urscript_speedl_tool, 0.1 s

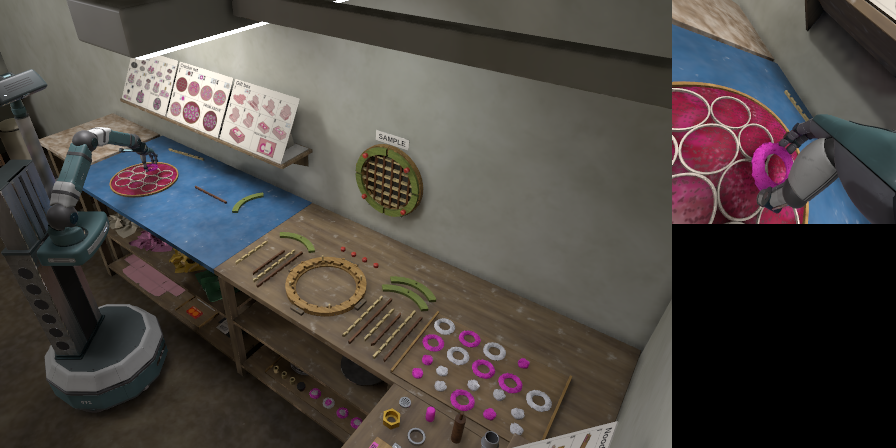R -1029 1308 2344, 0 100 -1, 18 0 98, 66, tips 16 7 124, 24 87 125, 6 88 125. Base. Camera 1393, -1 59 81, 100 1 0

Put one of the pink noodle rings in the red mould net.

speedl(in_tool([0.168, 0.160, 0.019, 0.00, 0.01, -0.25]), a=5)
rq_move(119)
set_thumb([0.000, 0.000, 0.000])
set_index([0.000, 0.000, 0.000])
set_middle([0.000, 0.000, 0.000])
set_base([0.000, 0.000, 0.00])
